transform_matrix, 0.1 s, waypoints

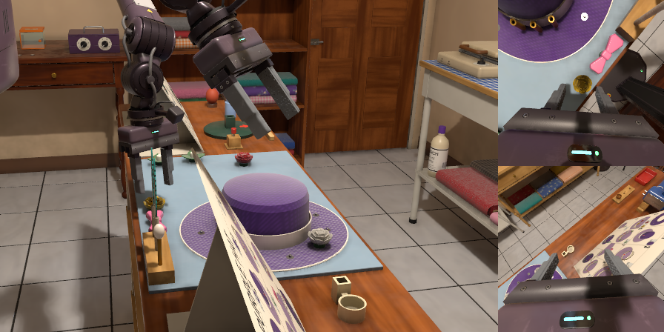R 543 -147 314, 58 -27 -77, -42 -91 0, 89. L 320 208 69, 9 -10 -99, -72 -69 0, 57. Base. Camera 517 -929 546, -1 93 -36, 100 2 2
right matrix: 0.697 -0.415 0.584 0.543 -0.318 -0.910 -0.267 -0.147 0.642 0.000 -0.767 0.314; gripper: 0.089
left matrix: 0.686 -0.721 0.094 0.320 -0.714 -0.693 -0.101 0.208 0.138 0.003 -0.990 0.069; gripper: 0.057
base: 0.000 0.000 0.000

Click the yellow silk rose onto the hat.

right matrix: 0.701 -0.419 0.577 0.543 -0.321 -0.908 -0.269 -0.147 0.637 0.003 -0.771 0.314
left matrix: 0.687 -0.720 0.093 0.321 -0.713 -0.694 -0.101 0.207 0.138 0.003 -0.990 0.066
base: 0.000 0.000 0.001
